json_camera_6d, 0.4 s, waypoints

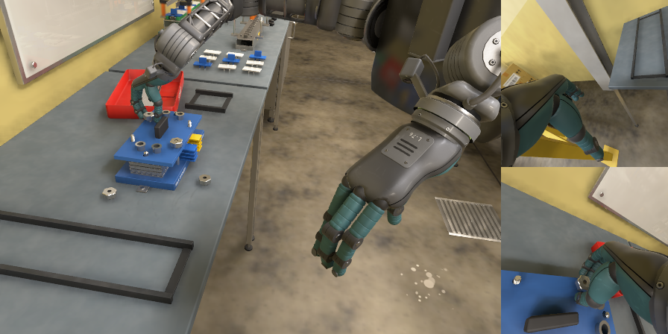R -258 -132 971, -4 83 56, -81 -35 47, 32, tips 13 23 124, 23 70 125, 7 69 125, -10 43 55. L 129 76 443, -5 83 56, 85 -26 46, 96, tips 15 12 123, 21 -106 124, 4 -106 125, -12 -107 122. Base. Camera 533, 5 -83 -56
{"right": {"position": [-0.258, -0.132, 0.971], "rotation": [-0.583, 0.437, -0.685, -0.812, -0.353, 0.465], "gripper": 0.032, "thumb": [0.013, 0.023, 0.124], "index": [0.023, 0.070, 0.125], "middle": [0.007, 0.069, 0.125], "ring": [-0.010, 0.043, 0.055]}, "left": {"position": [0.129, 0.076, 0.443], "rotation": [-0.529, -0.500, 0.686, 0.847, -0.259, 0.464], "gripper": 0.096, "thumb": [0.015, 0.012, 0.123], "index": [0.021, -0.106, 0.124], "middle": [0.004, -0.106, 0.125], "ring": [-0.012, -0.107, 0.122]}, "base": [0.000, 0.000, 0.000]}

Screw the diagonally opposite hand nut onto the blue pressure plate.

{"right": {"position": [-0.258, -0.132, 0.970], "rotation": [0.218, 0.547, -0.808, -0.975, 0.091, -0.201], "gripper": 0.033, "thumb": [0.014, 0.022, 0.124], "index": [0.023, 0.070, 0.125], "middle": [0.007, 0.070, 0.125], "ring": [-0.010, 0.041, 0.063]}, "left": {"position": [0.129, 0.076, 0.443], "rotation": [-0.529, -0.499, 0.686, 0.847, -0.259, 0.465], "gripper": 0.096, "thumb": [0.015, 0.012, 0.123], "index": [0.021, -0.106, 0.124], "middle": [0.004, -0.106, 0.125], "ring": [-0.012, -0.107, 0.122]}, "base": [0.000, 0.000, -0.001]}
